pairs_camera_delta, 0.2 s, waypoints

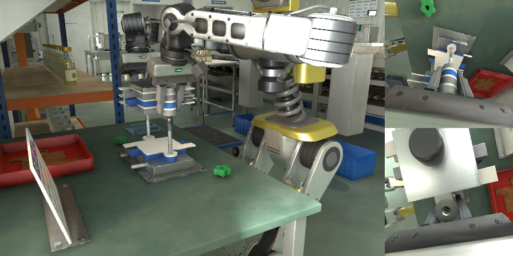R -130 -88 908, 17 98 -4, -89 14 -45, 34. L -56 -51 778, -14 83 54, -88 14 -45, 34. Base. Camera 328, -1 -96 -27

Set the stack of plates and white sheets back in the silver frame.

R: position x=+0 y=+7 z=+3 rotation rx=+0.0 ry=+0.1 rz=-0.1 grip=-11 | L: position x=+0 y=+7 z=+2 rotation rx=+0.3 ry=+0.4 rz=+0.5 grip=-10 | base forward=+0 left=+0 turn_left=+0.0
